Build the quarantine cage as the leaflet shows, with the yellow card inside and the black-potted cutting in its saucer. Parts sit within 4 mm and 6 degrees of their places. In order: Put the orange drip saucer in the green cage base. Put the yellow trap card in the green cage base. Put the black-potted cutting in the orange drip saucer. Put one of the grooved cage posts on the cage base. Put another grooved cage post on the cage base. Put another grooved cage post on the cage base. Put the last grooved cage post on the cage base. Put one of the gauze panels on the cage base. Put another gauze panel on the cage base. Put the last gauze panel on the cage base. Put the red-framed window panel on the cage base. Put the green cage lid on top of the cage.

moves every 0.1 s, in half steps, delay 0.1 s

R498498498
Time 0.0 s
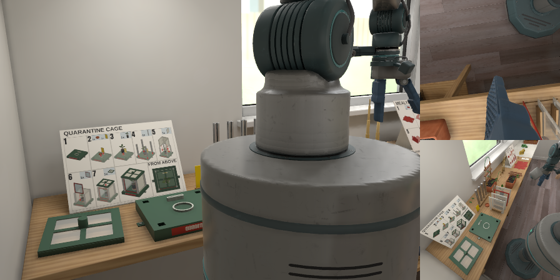C512 R610533481501600501400501502090e568398433

B502496500
B508487500
B517475500
B525463499
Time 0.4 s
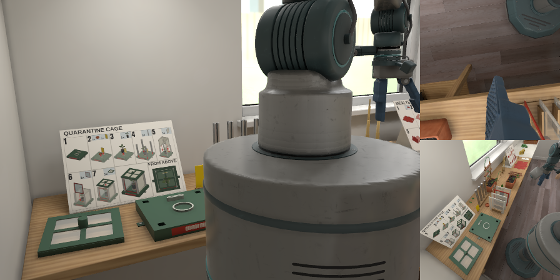C512 R613533482501600501400501502090e570398434

B531453499
B534448499
B535447500
R497496496 B533450499
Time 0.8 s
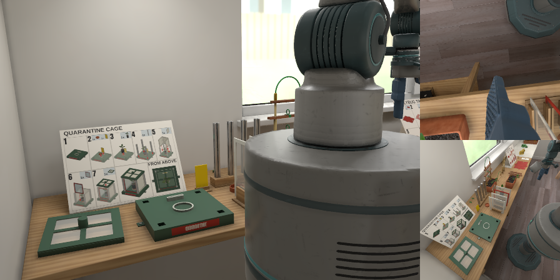C512 R633534495501600500400501503090e587398445

B529456499
B522466499
B514479500
B506491500
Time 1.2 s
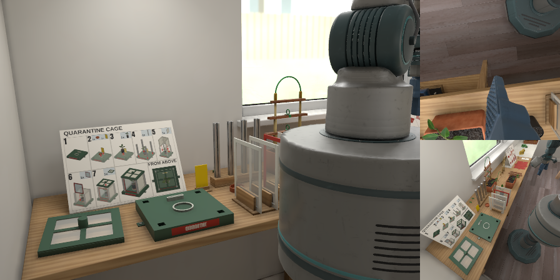C512 R650534505500600500400500503090e605398456

hold
hold
hold
hold
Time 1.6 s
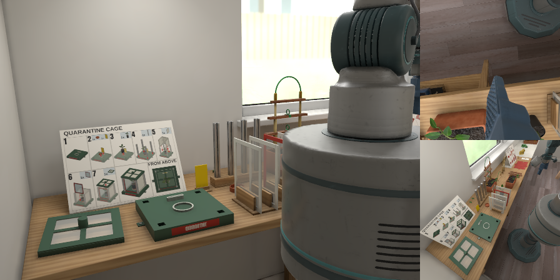C512 R650533505501600501400501503090e607398457

hold
hold
R466498498500498500480
R434498500498496502500
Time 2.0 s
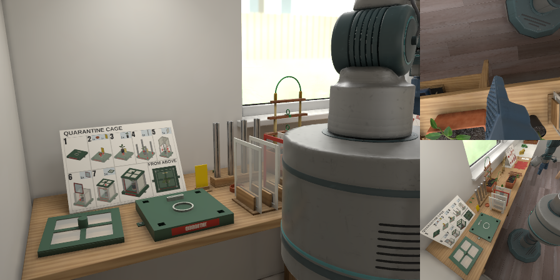C512 R651534505500600501400500503090e608398458

R401498502496494502500
R389498505496492502500
R381498504498490502500
R381498502498488504500
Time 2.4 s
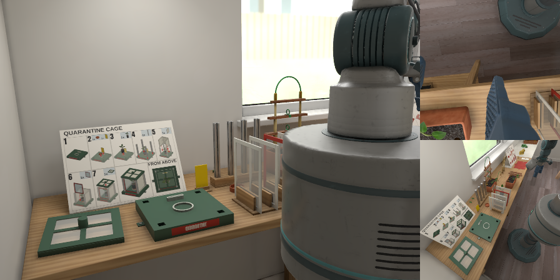C512 R631534506500600498400500498070e600395458

R381498502498486504500
R383500502498484502500
R381500504500482502500
R381500504500482502500
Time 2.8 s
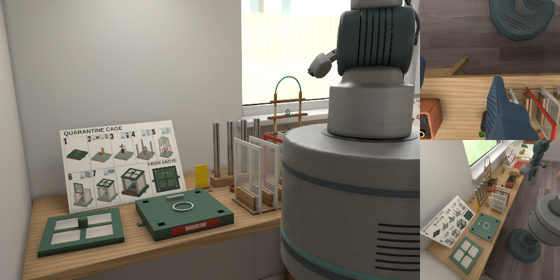C512 R607534507500600496401500488070e589392457

R383498504502482502500
R383500504502480502500
R383500504504478502500
R383500504504478502500
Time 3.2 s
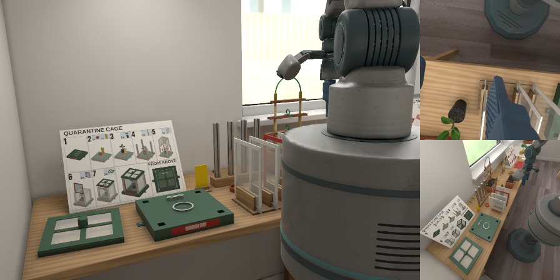C512 R584534507501600497403500475070e578391457

R382498506504478502500
R380498506506480503500
R380500506506480503500
R383500504507480505500
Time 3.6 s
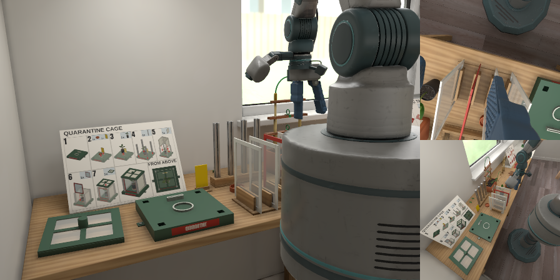C512 R560535509501600500408501461070e568391457

R382500506507482505500
R382498508507484507500
R382500508507484507500
R382500508509486507500
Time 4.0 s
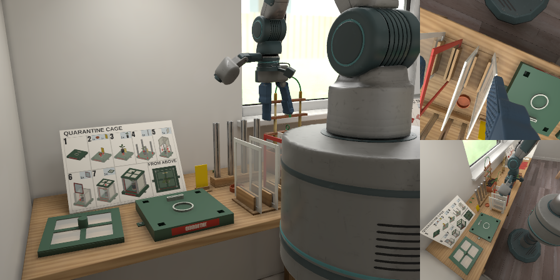C512 R536535509499600505413502450070e558392457

R384500506509488507500
R391498505507490509500
R411498505505492509500
R433498504505494509500
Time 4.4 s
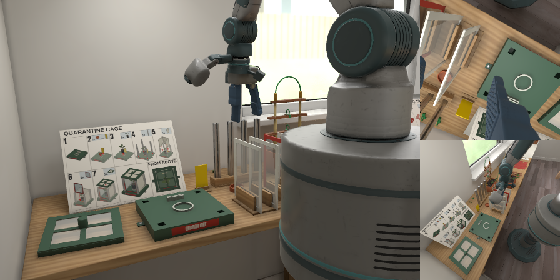C512 R513535510495599510418502443070e549394457

R464498502
hold
hold
R502498498
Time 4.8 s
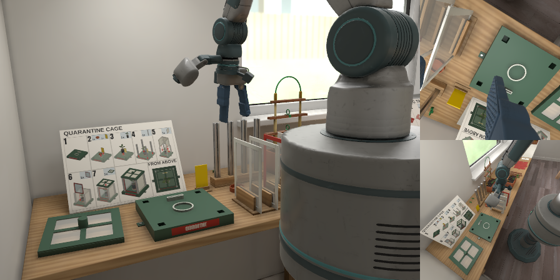C512 R506535511492599511419500442070e545395457

hold
R500498498
hold
R502496496
R504494497
hold
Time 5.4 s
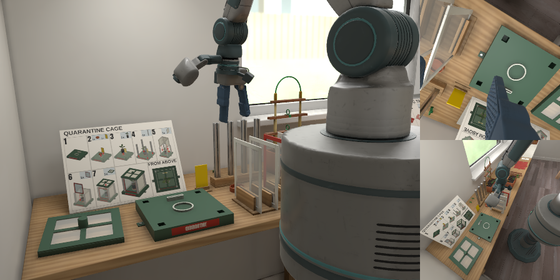C512 R506535511492599511419500442070e545395457

hold
hold
R505504529500504500497
R509510561498508498497
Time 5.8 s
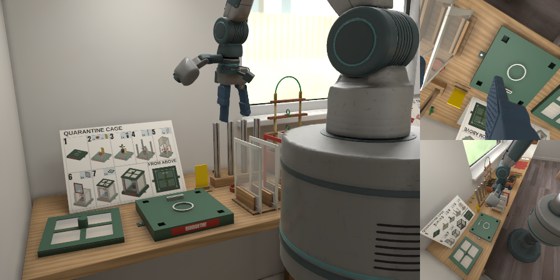C512 R506535511492599511419500442070e545395457

R513516590496512498497
R514516602496514498500
R515516609498514498500
R515518609498512498500
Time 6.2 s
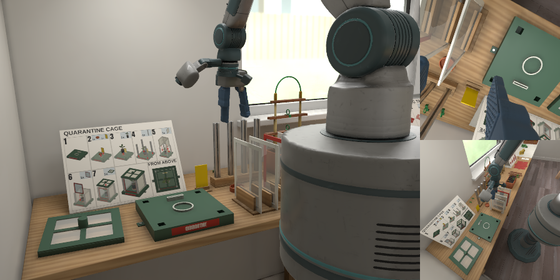C512 R508538527494599509415500448067e544401468

R515520609498510498500
R515524609498510500500
R514538600498508500500
R514558588498508498500
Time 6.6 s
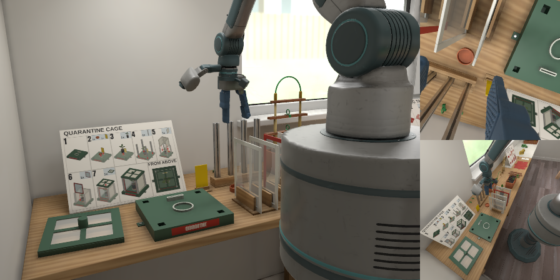C512 R510543550496600507411500455067e543412483

R510580568
R507596545502504498500
R504606521
R503610506
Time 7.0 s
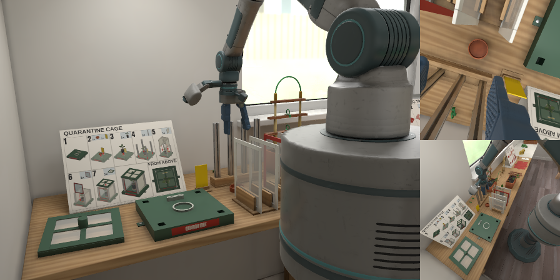C512 R512558565498600505409500459067e540428497

R502610498
R500606496
R500592496
R500576496
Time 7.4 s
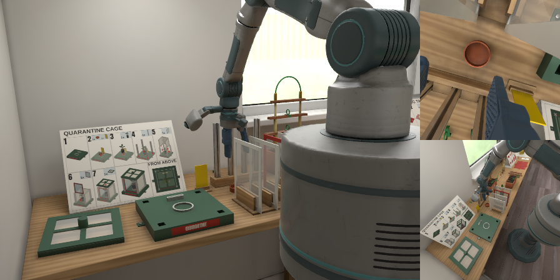C512 R512581566498600505409500459067e537444505

R502560498
R502550498
R502528498
R502510496
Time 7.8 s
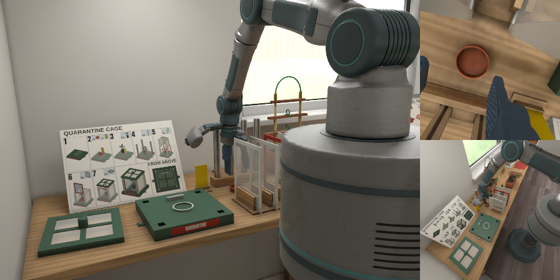C512 R512595566498600506409501459067e536454509

hold
hold
hold
R500520498
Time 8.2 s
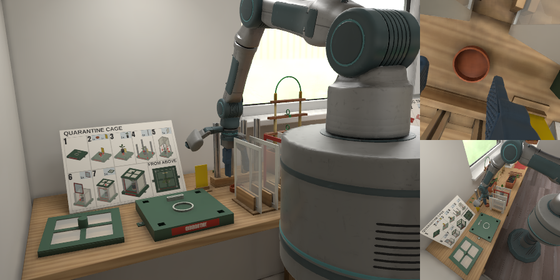C512 R512596566498600506409501459067e536455509

R498542498
R498560498
R500556500
R504542500
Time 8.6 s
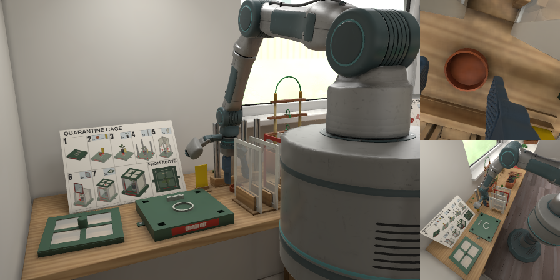C512 R512605566498600506409501459067e535462511

R508524501
R506508501
R504500498500500502500
hold
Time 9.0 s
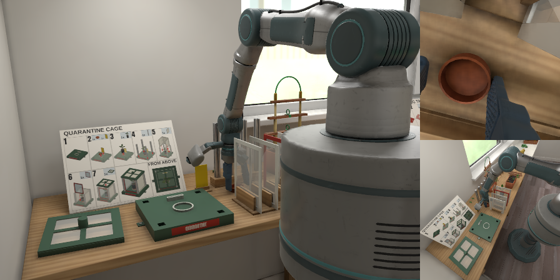C512 R512610567498600506409500459067e535468512

hold
hold
R502496498500500500460
R502496498500500500460
R502498498500500500460
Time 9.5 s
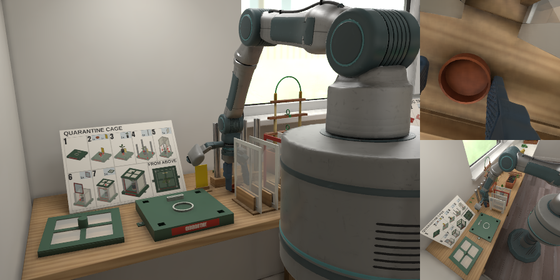C512 R513610567497600505409500459064e535468512

R500498498500500500460
R498508496500500502463
hold
hold
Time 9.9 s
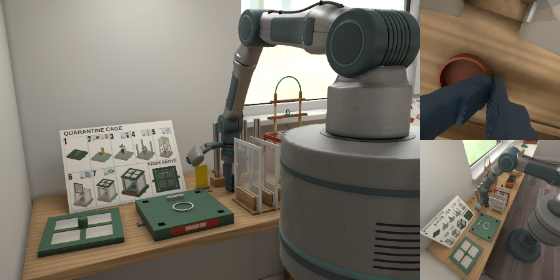C512 R512611567497600506409500459000e535468512

R502496496500500500500
R502496498
hold
hold
hold
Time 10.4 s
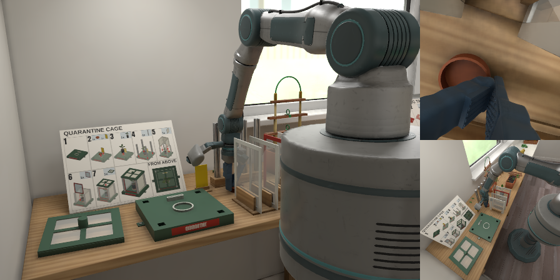C512 R512610567497600506409500459000e535468512

R502496498500500500540
R502498498500500500540
R500498498500500500540
R500498498500500500540
R500496498500500500540
R502496498500500500528
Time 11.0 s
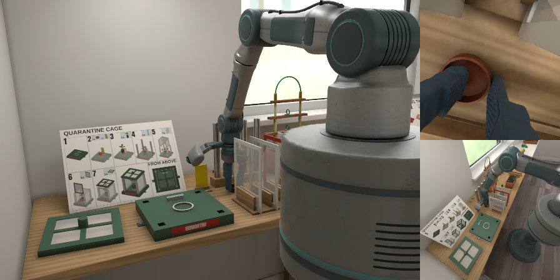C512 R512610567498600506409500459039e535468512

hold
hold
R500494496
R497486496
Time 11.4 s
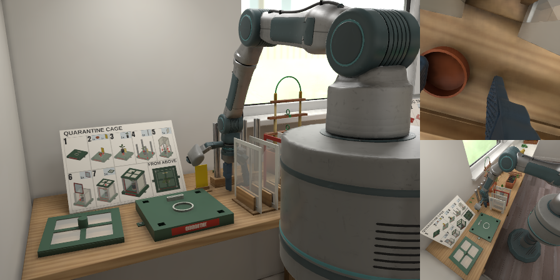C512 R512610567498600505409500459067e535468512

R495468493
R497446494
R501434494
R502438496
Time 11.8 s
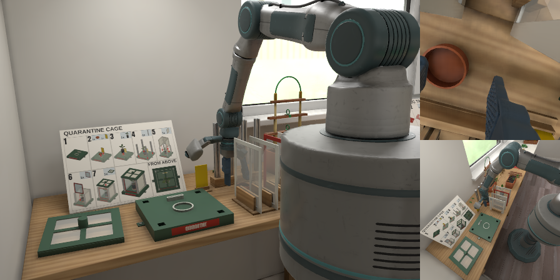C512 R511603566498600506409500459067e535463511

R502456496
R502478496500500500500
hold
hold
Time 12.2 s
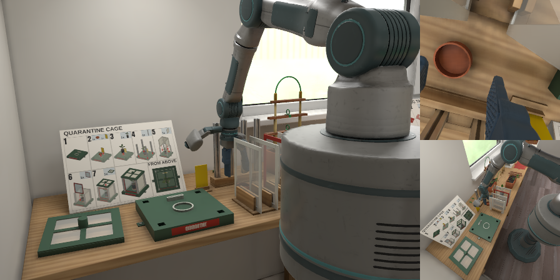C512 R512596565498600506409500459067e535455509

hold
R504464497500490496500
R509428495501478492500
R511394495501468488500
R513384493500464486500
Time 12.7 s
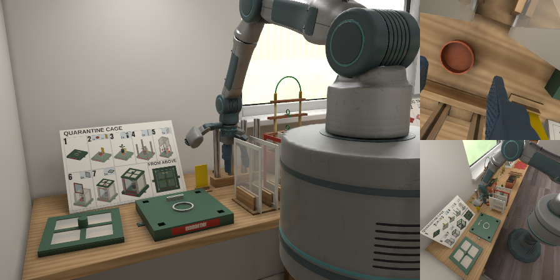C512 R512590565500600506412503453067e536450507

R513376495502462484500
R515376494502462482500
R515378494502464482500
R515386494502464480500
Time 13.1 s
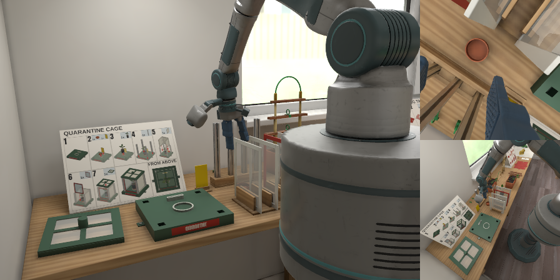C512 R515566564508599509428512432067e537433499

R513410495501464478500
R513436495497466475500
R513470495493468473500
R513498495491468473500
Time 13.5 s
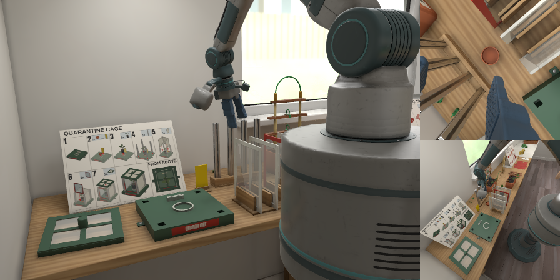C512 R517548563519597514449522417067e537422491

R511528493489470473500
R511546495487472472500
R509566495485472472500
R509580495485472472500
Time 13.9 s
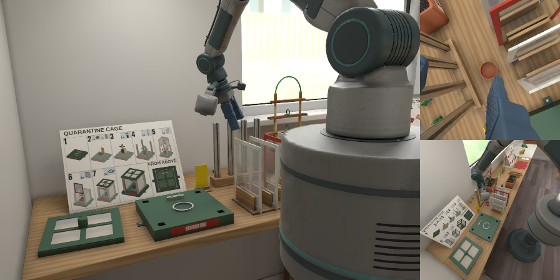C512 R519552563535593513473523407067e531428493

R511590495485474472500
R509590495485474472500
R509592495485472472500
R509592495487472472500
